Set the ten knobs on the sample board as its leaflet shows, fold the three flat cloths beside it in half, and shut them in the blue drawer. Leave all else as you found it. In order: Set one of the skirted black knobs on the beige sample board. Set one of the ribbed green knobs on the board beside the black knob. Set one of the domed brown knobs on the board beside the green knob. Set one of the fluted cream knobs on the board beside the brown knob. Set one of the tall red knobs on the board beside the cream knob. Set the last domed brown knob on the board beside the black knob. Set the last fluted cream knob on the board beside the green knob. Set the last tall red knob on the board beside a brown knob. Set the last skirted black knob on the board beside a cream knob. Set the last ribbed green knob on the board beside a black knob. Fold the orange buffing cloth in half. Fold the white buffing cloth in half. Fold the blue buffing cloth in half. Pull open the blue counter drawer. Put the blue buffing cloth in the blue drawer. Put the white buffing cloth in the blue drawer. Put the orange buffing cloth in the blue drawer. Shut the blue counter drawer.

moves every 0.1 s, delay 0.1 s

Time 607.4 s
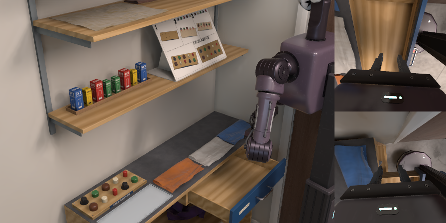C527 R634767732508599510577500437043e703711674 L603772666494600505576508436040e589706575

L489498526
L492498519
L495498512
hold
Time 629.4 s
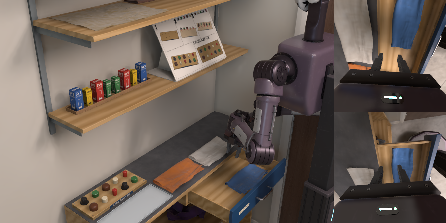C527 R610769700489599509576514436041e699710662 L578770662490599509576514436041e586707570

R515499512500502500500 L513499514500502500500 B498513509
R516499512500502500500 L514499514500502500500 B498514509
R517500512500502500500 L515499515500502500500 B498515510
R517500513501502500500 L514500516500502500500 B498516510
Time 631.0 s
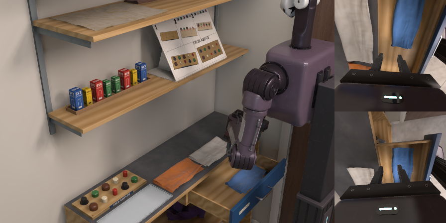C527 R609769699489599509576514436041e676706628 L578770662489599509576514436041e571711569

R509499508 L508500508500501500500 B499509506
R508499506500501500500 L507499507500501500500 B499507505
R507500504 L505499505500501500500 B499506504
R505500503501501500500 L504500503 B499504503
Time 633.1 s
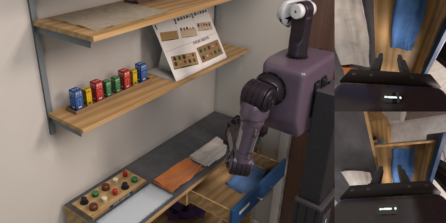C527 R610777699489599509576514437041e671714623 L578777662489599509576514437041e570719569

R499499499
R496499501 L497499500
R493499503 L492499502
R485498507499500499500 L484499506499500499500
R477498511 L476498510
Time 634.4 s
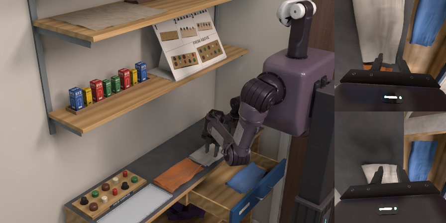C527 R582775713494600505576508436041e652720651 L550775674494600504577507436041e568715586

R473498513499500499500 L472498512499500499500
R473499513499500499500 L473499511499500498500
R475504512498500498500 L475504512499500498500
R478509512498500497500 L477510512498500497500
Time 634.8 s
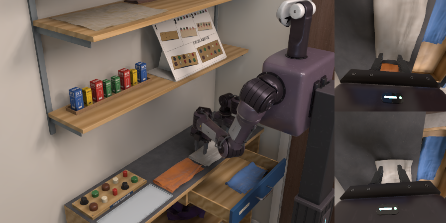C527 R570775719496600503577505436041e639717660 L537775679497600503577504436041e562710595

R483509509498500498500 L483509509498500498500
R490506505499499499500 L490506506499500499500
R496502501 L496502501
R500499499500500500500 L500499498500500500500
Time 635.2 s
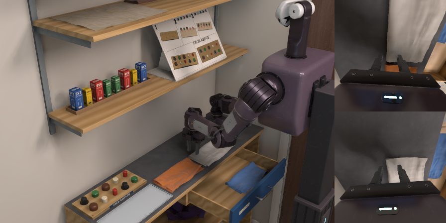C527 R563779723500600500577500436041e633714664 L530779684500600500577500436041e558706601

hold
hold
hold
hold
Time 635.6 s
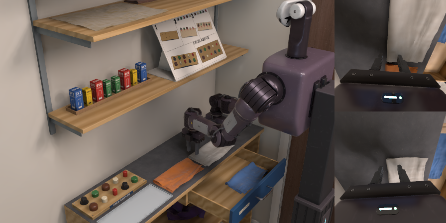C527 R563779723500600500577500436041e632714664 L530779683500600500577500436041e557706601

R500499499 L500499499
R500499499 L500499498
L500499498
L500499498
R500499499
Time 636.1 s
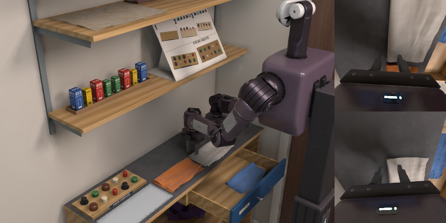C527 R563779723500600500577500436041e632714665 L530779683500600500577500436041e557706601

hold
R500500498
R501501498 L501501498
R502503498 L501504498
R502506497 L501507497
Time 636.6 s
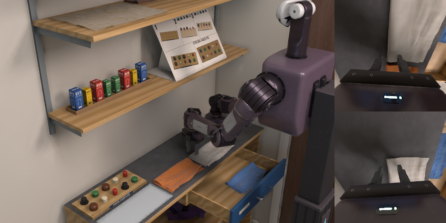C527 R563780723500600500577500436041e632714664 L530780683500600500577500436041e557706601

R502509497 L501508497
R503510497 L501509497
R502508497 L501508498
R502505497 L501505498
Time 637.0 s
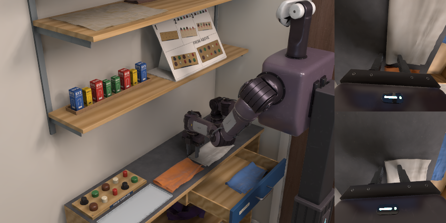C527 R564784722500600500577500436041e632714664 L530784683500600500577500436041e557705601

R501502498 L501502499
R501501499
hold
R501500499
hold
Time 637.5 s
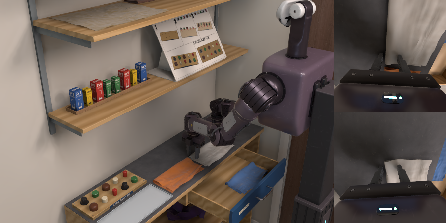C527 R564785721500600500577500436041e632714663 L530785682500600500577500436041e556705601

R501500499500500500497 L501500498500500500496
R502500498 L502500498
R502500498500500500492 L502500498500500500491
R503500498 L502500497
R502500498500500500494 L503500497501500500487
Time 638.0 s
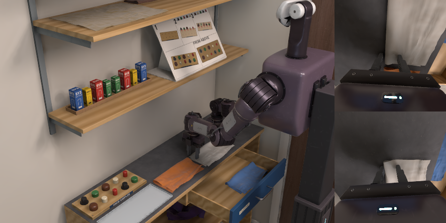C527 R564785721500600500577500436033e633715663 L531785682500600499576500436032e557705601

R502500498
R502500498501500500495 L502500498500500500494
R502500498 L502500497
R502500498500500501495 L502500497500500500495
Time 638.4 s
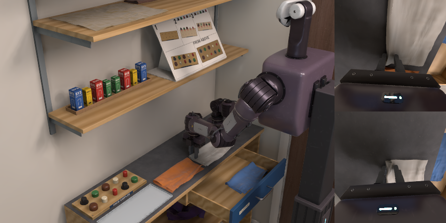C527 R565785720500600500577500436022e633715663 L532785682500600500577500436022e557706600

R503500497 L503500497
R502500497500500500495 L503500497500500500495
R502500497 L502500497
R502500498500500500494 L502500497500500500494
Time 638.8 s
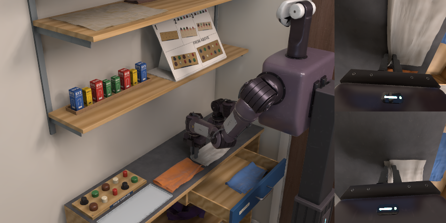C527 R566785720500600500577500436012e634715662 L532785681500600500577500436012e557707599

R503500497500500500494 L502500497500500500494
R503500497500500500495 L503500496
hold
hold
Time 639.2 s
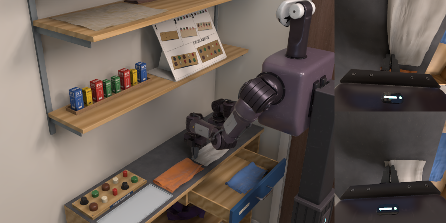C527 R566785719500600500577501436002e635716661 L533785680500600500577500436003e558708598

hold
L500500499
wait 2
R502497498 L501497498
R503493497501500501500 L502492497501500501500
R504485496502500502500 L503485496503500503495
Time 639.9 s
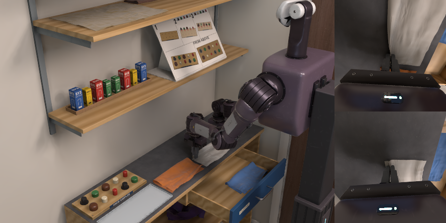C527 R567785719500600500577500436002e635716661 L533785680500600500577500436003e558708598

R505478495503500503500 L505479494503500504500
R507478493503500504500 L508477492503500503500
R509479491503500503500 L509479492503500503500
R510480491503500503500 L510481491503500503500
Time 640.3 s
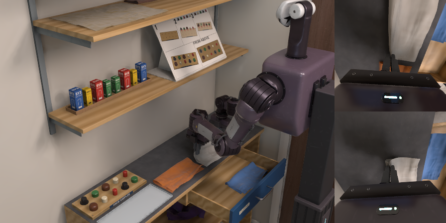C527 R569776717495600504577507436002e643718656 L536776678495600505576507436002e563713590

R510481491502500503500 L510481490502500503500
R512483490502500503500 L512482489502500503500
R513485488503500503500 L514484488502500503500
R514486487 L515486487502500502500
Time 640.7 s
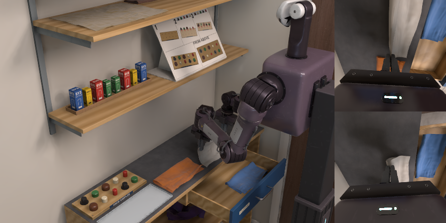C527 R574768713490599508576513437002e652719651 L541768674490599508576513436002e567716583

R515487486502500502500 L514488486502500502500
R516488486502500503500 L514489486502500502500
R515489486502500502500 L515489486502500502500
R515492485 L516492485501500502500
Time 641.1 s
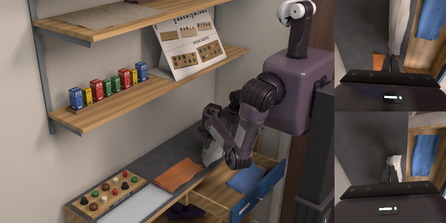C527 R581762707486598511576518437002e661719646 L548762668487598511575517437002e572718575

R516496484501500501500 L517497483
R517499483 L517499483
R517500482 L517500482
R517500482 L517500482
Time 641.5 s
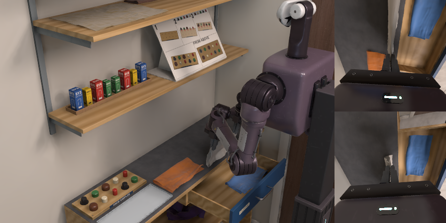C527 R588761700485598512576519437002e670718641 L555761661485598512575519437002e574719568

R517501482 L516500482
R514501481 L515501482
R511502480 L512502480
R506503478499500499500 L507502478
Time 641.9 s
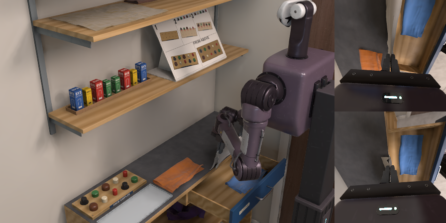C527 R595761692485598512576519437002e679715637 L562761653485598512575519437002e576719559

R502503477 L502503477500500499500
R499503476499500499500 L499504476499500499500
R499504475499500499500 L499504475499500499500
R500504476 L500504475499500499500
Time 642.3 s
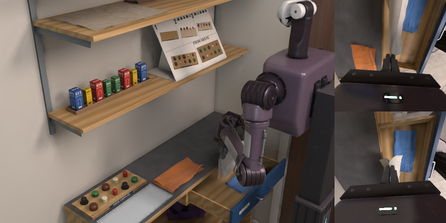C527 R596763683487598511576518437002e684713640 L563763644487598511575517437002e578719552

R500504476499500499500 L500504476
R499503475 L499504476499500499500
R499503475499500499500 L499504476
R500504476499500499500 L500504476499500499500
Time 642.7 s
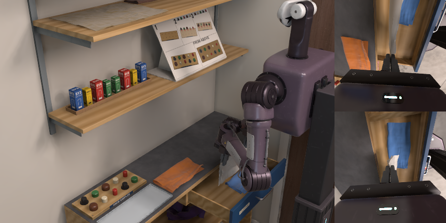C527 R596765671488599510576515437002e689711650 L563765632489599510576515436002e582716540

R501505476499500499500 L501505476499500499500
R503506476498500498500 L502507476498500499500
R504507477498500498500 L504508476498500498500
R505509477497500498500 L505508476498500497500
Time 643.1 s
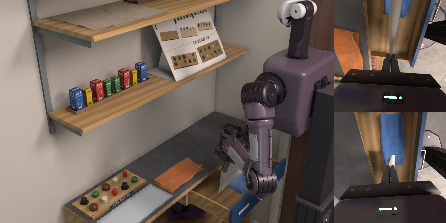C527 R596768661491599508576512436002e690711656 L563768622490599508576512436002e584712531

R505509478497500497500 L506508477498500497500
R505509478497500497500 L506510478497500497500
R506511481498500497500 L506512480497500497500
R507515484497500497500 L507515485497500497500
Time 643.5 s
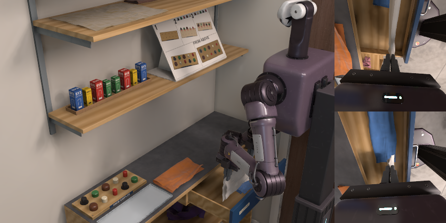C527 R599772651496600504577506436002e689711655 L566772612496600504576506436002e589709526

R508518490497500497500 L508517490497500497500
R506514493498500498500 L507515494498500497500
R504508496499500499500 L504509496
R502504499
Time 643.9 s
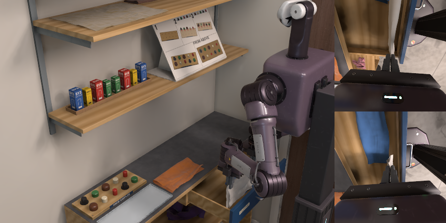C527 R601778647499600501577501436002e689711650 L568778608500600501576501436002e588708525

L501501500
L501500500499500500500
hold
hold
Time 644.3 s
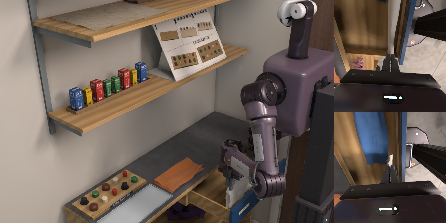C527 R601780647500600500577500436002e689711649 L569779608500600500576500436002e588708525

hold
hold
hold
L501500500
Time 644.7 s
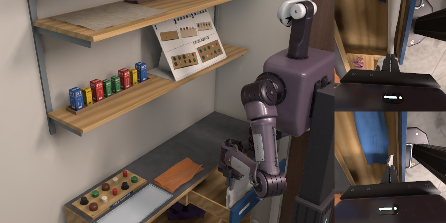C527 R601780647500600500577500436002e689711649 L569779608500600500576500436002e588708525

hold
hold
hold
hold
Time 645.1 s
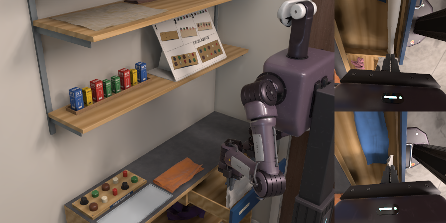C527 R601780647500600500577500436002e689711649 L569780608500600500577500436002e587709525

hold
hold
R502502500 L501502500
R502505501 L502505501
R502509502 L502510502
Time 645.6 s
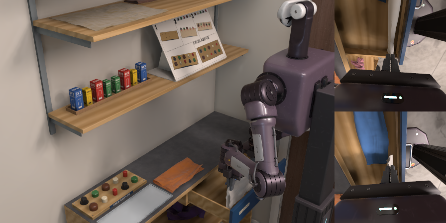C527 R602780647500600500577500436002e689711648 L569780608500600500577500436002e587709525

R501513503 L502514502
R500515503501500500500e500500495 L501516502501500500500
R498515503502500501500 L500515503
R497514505502500502500 L498515504502500501500
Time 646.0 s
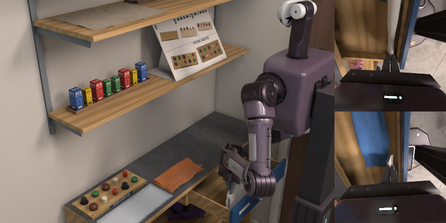C527 R602786649500600501577501436002e689711645 L569787609500600500576500436002e579709525

R495513505502500503500 L496515505502500502500
R493512505502500504500 L494514505502500503500
R492512507503500504500 L493512506503500503500
R492511508503500504500 L492511507504500504500
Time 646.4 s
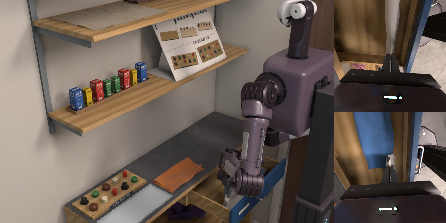C527 R598793652495600505577507436002e687712644 L566794612496600504576506436002e567709527

R491510508504500504500 L491511509504500504500
R491510508504500504500 L490511509504500504500
R491511509504500505500 L491511508504500505500
R491510508503500505500 L491511508504500505500
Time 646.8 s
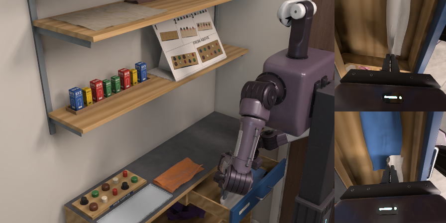C527 R594797655489599509576514437002e685713644 L562799615490599509576513436002e561708529

R491510508504500504500 L490510508504500504500
R490510509504500504500 L490510509504500504500
R491510509503500505500 L490510509504500505500
R491510508503500505500 L491510509504500505500
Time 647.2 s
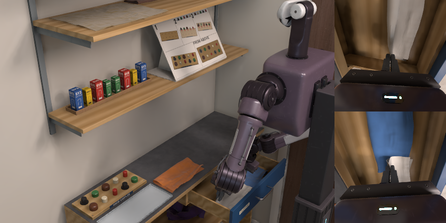C527 R590802659483597515575523438002e682714645 L557804619483598514575522437002e555708532

R491510508504500504500 L491510509504500504500
R491510508504500504500 L491510509503500504500
R491510508503500504500 L491511508503500504500
R491510508503500504500 L491511508503500504500
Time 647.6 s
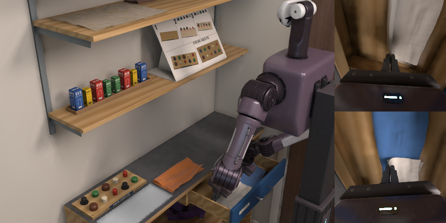C527 R585808663476595520573531439002e678716645 L552809624476595520573531439002e552709538

R492509508503500503500 L491510508503500503500
R494507505502500502500 L493507506503500502500
R496504503501500502500 L497504503502500502500
hold
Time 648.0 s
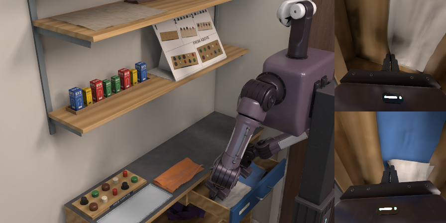C527 R581811666473593523572536440002e675717645 L549813627473593523572535440002e552710541

R501500500
hold
hold
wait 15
R499499501500500500511e499500505 L499499502500500500510
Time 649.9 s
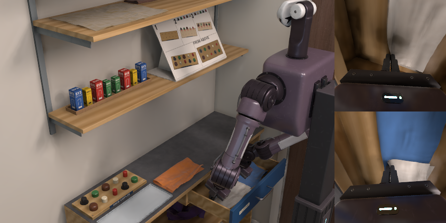C527 R582811666473593523572536440002e675717645 L549813627473593523572536440002e552710541

R498498502500500500520 L497498503500500500519
R497498504 L497498503
R497497504500500500529 L497498503500500500524
R497497503 L497498502
